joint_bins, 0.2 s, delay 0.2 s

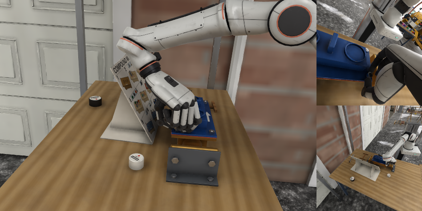R joints 34 60 51 -53 140 127, 530 -340 107, -4 2 -100, -82 57 4, 8, tips 25 46 155, 25 88 157, 9 62 105, -14 57 93, -30 55 85. Torso joints 575. Base. Camera 702 388 516, -14 -91 -40, -99 13 6

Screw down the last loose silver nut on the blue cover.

126 126 130 130 127 131 0 130 147 119 131 110 118 128 128 124 128 128 125 128 128 125 128 128 128 128
